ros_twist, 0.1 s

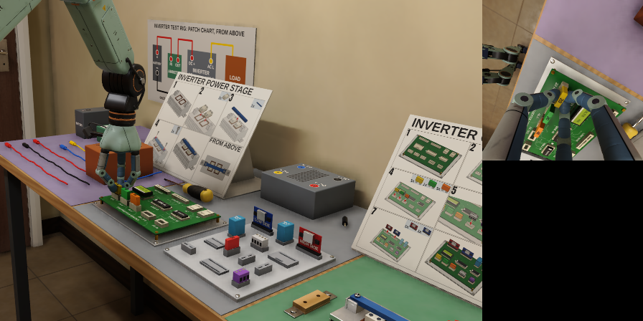R 435 264 48, -7 1 -100, 100 -3 -7, 2, tips 0 -12 145, 5 6 144, -4 6 144. Base. Camera -107 -766 451, 64 72 -28, 75 -65 5

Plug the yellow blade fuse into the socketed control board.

twist: {linear: {x: -0.005, y: 0.000, z: -0.013}, angular: {x: 0.00, y: 0.00, z: 0.00}}
gripper: {position: 0.045}
thumb: {thumb_x: 0.000, thumb_y: 0.000, thumb_z: 0.000}
index: {index_x: 0.000, index_y: 0.000, index_z: 0.000}
middle: {middle_x: 0.000, middle_y: 0.000, middle_z: 0.000}
cmd_vel: {linear: {x: 0.000, y: 0.000}, angular: {z: 0.00}}
